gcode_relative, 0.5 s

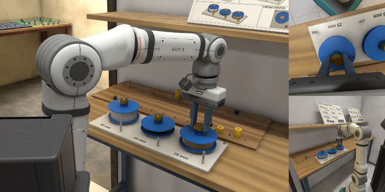R 266 -353 72, 0 0 -100, 73 68 0, 31. Base. Camera -397 -123 438, 92 -9 -38, -9 -100 3

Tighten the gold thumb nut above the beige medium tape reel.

G91 G1 X0.0 Y0.0 Z0.0 A0.0 B0.0 C7.2 S46.1
